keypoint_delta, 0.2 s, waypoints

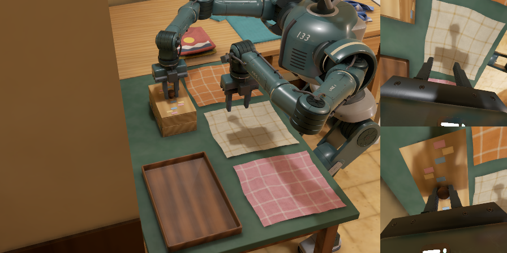R -94 962 1354, 0 100 0, 96 0 29, 25. L 124 933 1241, -4 100 8, 96 1 29, 49. Base. Camera 1062, -2 63 77, 100 3 0

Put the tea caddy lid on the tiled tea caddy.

R501504500506500503494500499 L500500500 B500500500
